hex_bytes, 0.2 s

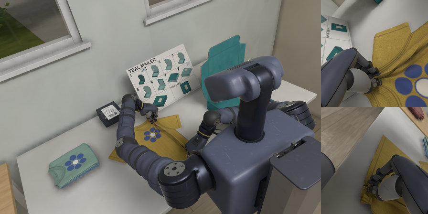R 44 885 653, 0 100 0, -82 0 -57, 0, tips 15 36 125, 21 50 125, 7 50 125, -12 47 122, -28 49 109. L -166 885 959, 0 100 0, -82 0 -57, 0, tips 15 -36 125, 21 -51 126, 1 -51 125, -12 -47 122, -28 -49 109. Base. Camera 902, -9 63 77, 99 14 0

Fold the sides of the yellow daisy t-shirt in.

800800800800800800FFF800800800800800800800800800800800800800800800800800800800800800FFF800800800800800800800800800800800800800800800800800800
